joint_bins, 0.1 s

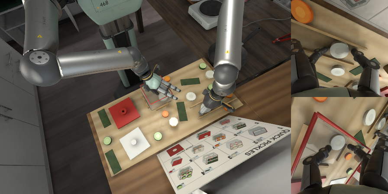R joints 89 17 -117 115 -47 -33 139, 461 33 57, 34 29 -89, 70 55 45, 42, tips 0 -31 145, 23 99 132, 0 29 147, -23 99 132. L joints 91 18 -124 63 -61 16 -114, 631 203 28, -3 2 -100, 31 -95 -2, 62, tips 0 41 145, 23 -100 132, 0 -39 147, -23 -100 132. Torso joints 807. Base. Camera 777 -138 761, -43 11 -90, 44 89 -10

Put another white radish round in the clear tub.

128 124 130 126 119 130 139 73 128 131 127 128 127 129 128 124 127 128 127 129 128 128 128 128 128 128 128 127 128 128 128 128 128 128 128 128 128 128 128 128 128 128 128 128
